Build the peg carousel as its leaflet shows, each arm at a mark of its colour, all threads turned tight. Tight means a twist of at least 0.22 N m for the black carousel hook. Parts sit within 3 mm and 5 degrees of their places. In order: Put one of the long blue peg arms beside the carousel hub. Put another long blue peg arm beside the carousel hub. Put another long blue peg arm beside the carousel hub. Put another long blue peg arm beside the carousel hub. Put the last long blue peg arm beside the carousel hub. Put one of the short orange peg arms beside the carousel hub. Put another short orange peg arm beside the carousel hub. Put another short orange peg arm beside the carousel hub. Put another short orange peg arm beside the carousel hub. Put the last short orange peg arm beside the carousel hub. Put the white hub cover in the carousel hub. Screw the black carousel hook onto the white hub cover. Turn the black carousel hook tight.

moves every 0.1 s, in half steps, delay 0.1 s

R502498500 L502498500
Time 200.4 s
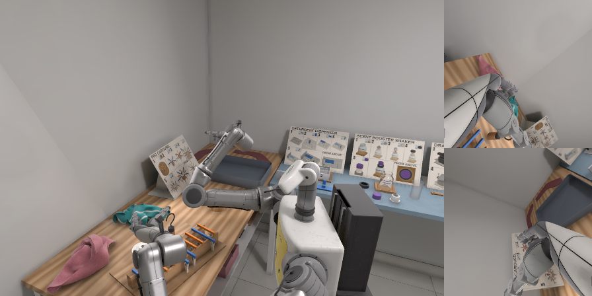C521 R486616601408492538532542585104t509490633i525612635m507613635r489613631e470661517 L435645463501494600593463497104t509510633i525388635m507387635r489387631e480695350

hold
Lr499511501
Lr499545493
Li501500500r500564468
Lr501555443
Lr502526449
hold
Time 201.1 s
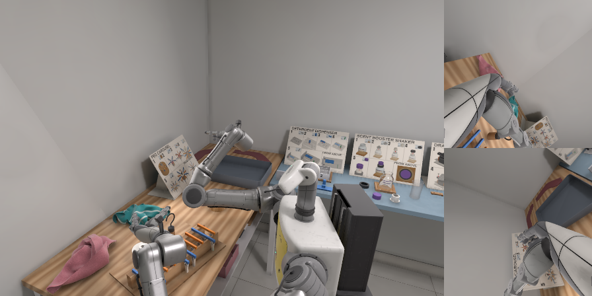C521 R486616601408492538532542585104t509490633i525612635m507613635r489613631e470661517 L435645463501494600593463497104t509510633i526388635m507387635r488452601e480695350

hold
Lt500498501i500501500r500500497
L504496502t501494501i500504501m500504500
Lt501491501i500508501m500507500
R504500502 L502496500t502490500i500510500m500510500
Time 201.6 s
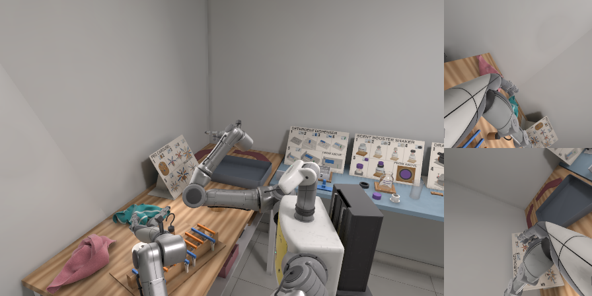C521 R486616601408492538532542585104t509490633i525612635m507613635r489613631e470661517 L436645463501494600593464497104t509509633i526389635m507388635r489457571e480695350

Lt501493500i500511500m500511500
Li500509499m500511500
Lt500498499i500509500m500511500
Lt501494500i500510500m500511500
Lt501491500i500511500m500511500
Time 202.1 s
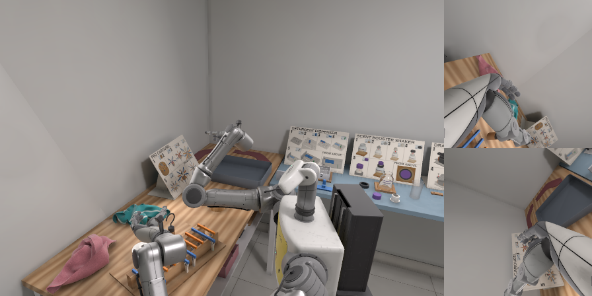C521 R486616601408492538532542585104t509490633i525612635m507613635r489613631e470661517 L435645463501494600593464497077t511498634i526405635m506405635r489457571e479695350

L504498502t502490500i500511500m500511500
L506496502t502491500i500511500m500511500
Lt502490500i500511500m500511500
Lt502490500i500511500m500511500
Lt502490500i500511500m500511500
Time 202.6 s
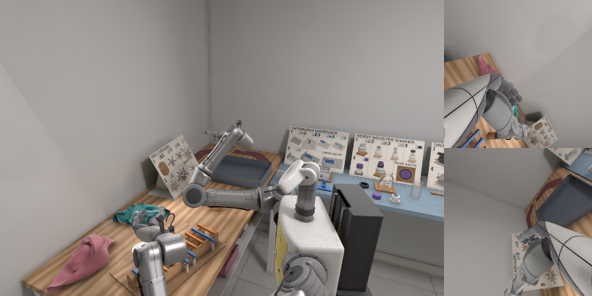C521 R486616601408492538532542585104t509490633i525612635m507613635r489613631e470661517 L436644463501494600593464497046t513485634i526422636m506422635r489457571e479695350

Lt502490500i500506500m500505500
Lt502489500i500505500m500505500
R502496500 L502496500t501492500i500501500m500501500
R502488500e500496496 L502488500t500493498i499506498m500506498r500499499e500492502
R504478500e500484496 L502476500t500501500i500501500m500501500r500499500e500480502
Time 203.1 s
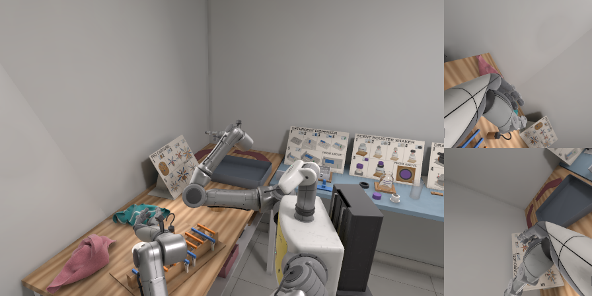C521 R486616601408492538532542585104t509490633i525612635m507613635r489613631e470660517 L436644463501494600593464497020t515469634i526433636m506433635r489457571e479695350

R504468500e500476496 L504466502t500498500e500470502
R504460500e500468498 L504460502t500496500i500501500m500501500e500464502
R502450502e500460498 L502452500t501484496i499507498m500507497r500500497e498456502
R502446502e500454498 L502446500t500499500i500499500m500499500r500501500e496452502
R504448500e500458498 L502448500e496454502
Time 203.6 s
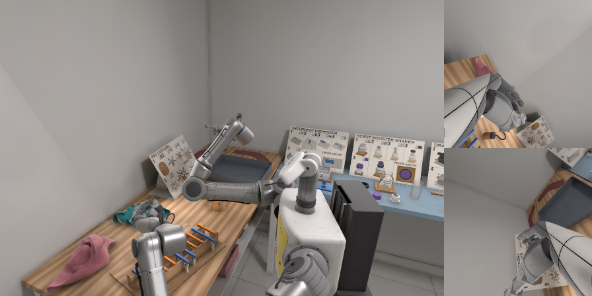C521 R486606601408492538532542585104t509490633i525612635m507613635r489613631e470651517 L436635463501494600593464497009t517462633i525437635m506436634r489456571e479685350

R504458500e500466496 L502456500e498460502
R502464500e500472496 L502462502e500466502
R502458500e500466496 L502458502e500462502
R504454500e500462496 L504454500e500458502
R504454500e500462498 L504454500e500458502
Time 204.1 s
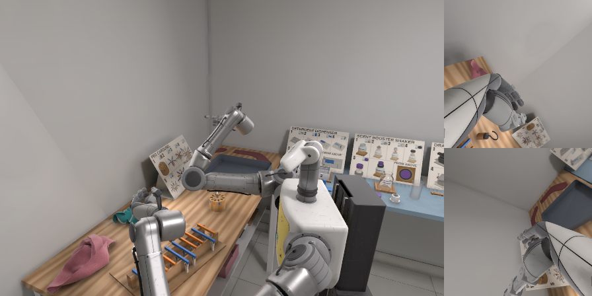C521 R486594601408492538532542585104t509490633i525612635m507613635r489613631e470639517 L436623463501494600593463497015t516465634i526434635m506433635r489457571e479673350

R504454500e500464498 L504454500e500458502
R502456502e500464496 L502454502e500458502
R502456502e500464496 L502456502e500460502
R502454500e500462496 L502454500e498458502
R504460500e500468496 L504460500e500464500
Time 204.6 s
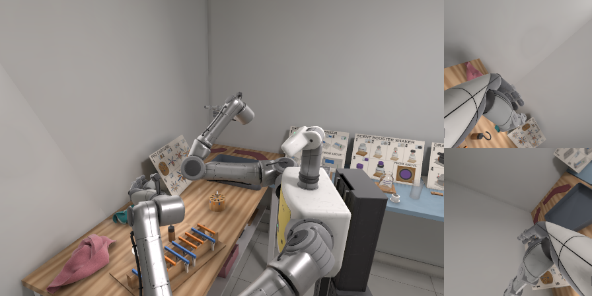C521 R486582601408492538532542585104t509490633i525612635m507613635r489613631e470627517 L436611463501494600593464497015t516465634i526434635m506433635r489457571e479661350

R504462500e500470496 L504462500e500466502
R504460500e500468496 L502458500e500462502
R504458502e500466496 L502456500e500460502
R504458502e500466496 L504458502e500460502
R502456500e500466496 L504456502e498460502
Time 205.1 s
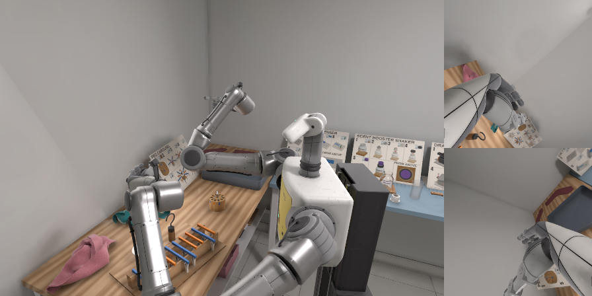C521 R486571601408492538532542585104t509490633i525612635m507613635r489613631e470616517 L436600463501494600593464497015t516465634i526434635m506433635r489457571e479650350

R502460500e500470496 L504458500e498464502
R504468500e500476496 L502466500e500470502
R504476502e500482496 L502476500e504476502
R502486502 L502486502e504486502
hold
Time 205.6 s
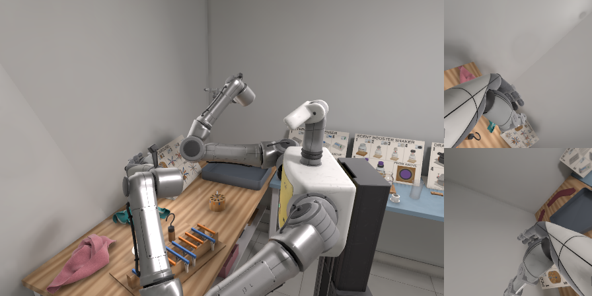C521 R486562601408492538532542585104t509490633i525612635m507613635r489613631e470606517 L436590463501494600593463497015t516465634i526434635m506433635r489457571e479641350

hold
hold
R504496500 L504496500
hold
B500497497
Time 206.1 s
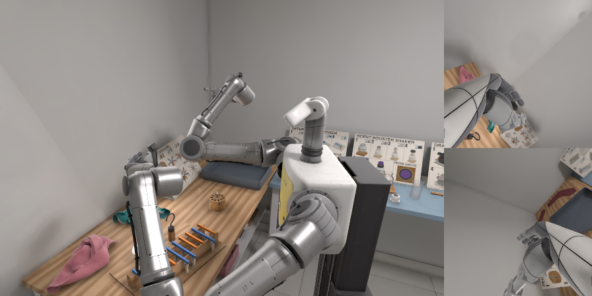C521 R486561601408492538532542585104t509490633i525612635m507613635r489613631e470606517 L436590463501494600593463497015t516465634i526434635m506433635r489457571e479640350

B500489488
B500478475
B500466461
B500455450
B499447441
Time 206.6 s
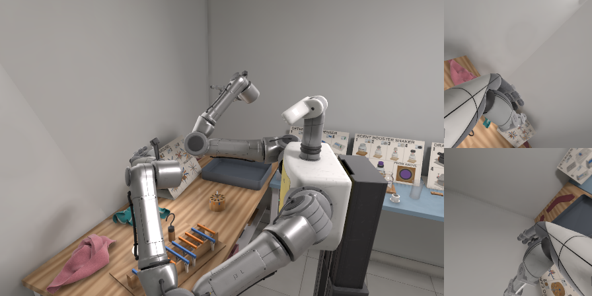C521 R497561614411492545538541583104t509490633i525612635m507613635r489613631e476606535 L437590481508493599593463490015t516465634i526434635m506433635r489457571e473640367

B499441433
B498437428
B498435427
B498436428
B498439430
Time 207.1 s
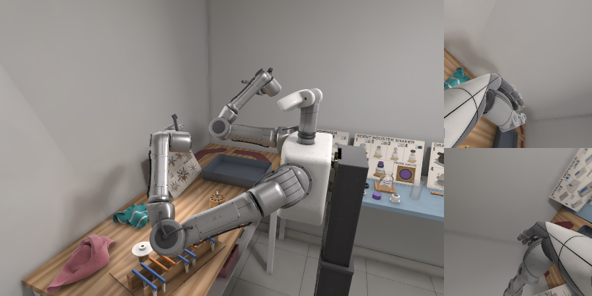C521 R546561664425492565557541571104t509490633i525612635m507613635r489613631e504605590 L454590549533494594587463468015t516465634i526434635m506433635r489457571e460640428

B498444436
B499451445
B500461456
B500472468
B500484481
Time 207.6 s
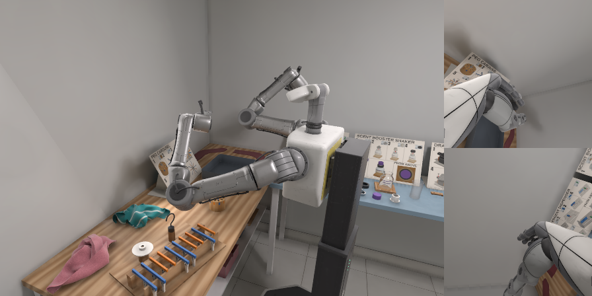C521 R599562697441492580571542556104t509490633i525612635m507613635r489613631e541605632 L484590605553494585578464449015t516465634i526434635m506433635r489457571e462640485

hold
hold
hold
hold
hold
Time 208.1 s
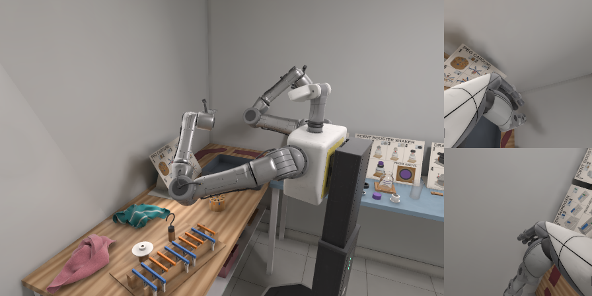C521 R605561698444492582573541554104t509490633i525612635m507613635r489613631e547606637 L488590610555493583576463446015t516465634i526434635m506433635r489457571e463640493

hold
hold
hold
L499506486496498504500
L498516472493494509500
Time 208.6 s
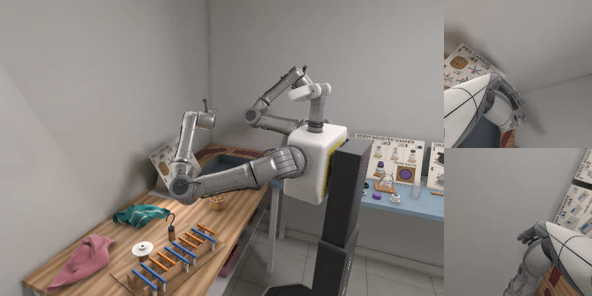C521 R606561699444492582573542554104t509490633i525612635m507613635r489613631e547606638 L488590611555494583576464446015t516465634i526434635m506433635r489457571e463640493

L497528452487488515500
L494538434479482521500
L490552414472478526500
L490562402464474526500
L489568396458470527500
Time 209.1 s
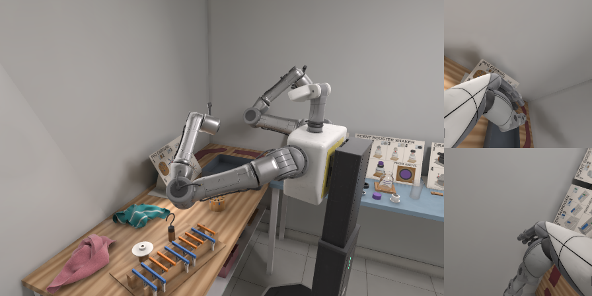C521 R606561699444492582573542554104t509490633i525612635m507613635r489613631e547606638 L485600597543515589588469463015t516465634i526434635m506433635r489457571e462634476

L489568394454468525500
L487568397451468519500
L487570399449466515500
L488572401449464511500
L488572401446462507500
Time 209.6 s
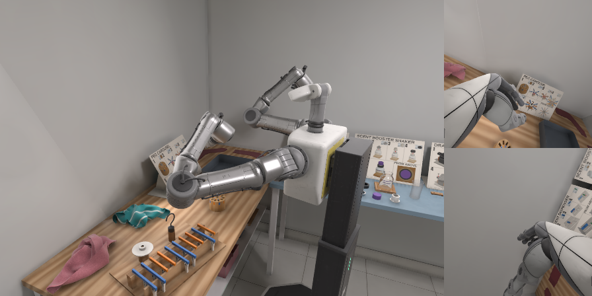C521 R606561698444492582573542554104t509490633i525612635m507613635r489613631e547606638 L480621568510556582598481501015t516465634i526434635m506433635r489457571e466617455

L488570401444462504500e497456508
L486572403444460500500e497438512
L484572403445458494500e499436514
L484572401445456490500e497448516
L482574401447456485500e499458516
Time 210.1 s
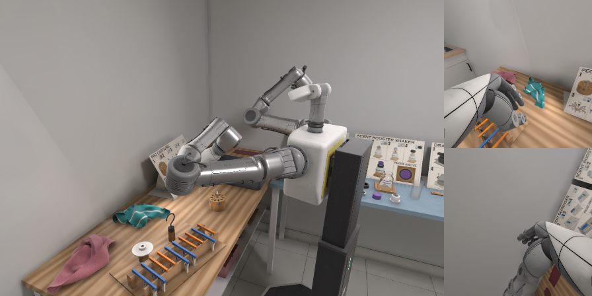C521 R606561699444492582573542554104t509490633i525612635m507613635r489613631e547606637 L474643540485588546590493542015t516465634i526434635m506433635r489457571e467602453

L480578407449456481500e495472514
L483588417457460481500e495484520
L485598431465466482500e492494527
L491598452475476486500e486502531
L496590472485486491500e484506537
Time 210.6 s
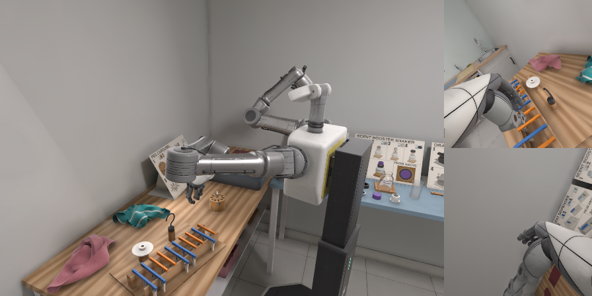C521 R606561698444492582573542554104t509490633i525612635m507613635r489613631e547606637 L469667515492600502568504573015t516465634i526434635m506433635r489457571e467595456

L499568486e488506535
L502542496498498500500e489506523
L504516500e495508514
L504504500
hold
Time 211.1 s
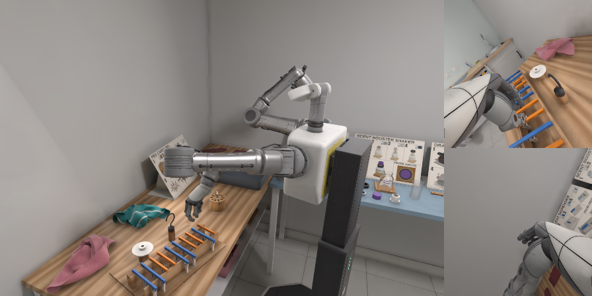C521 R606561699444492582573542554104t509490633i525612635m507613635r489613631e547606638 L468683511496600495563507577015t516465634i526434635m506433635r489457571e464596462

hold
L502498500
hold
hold
L502498502
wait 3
L506512504
L512528507
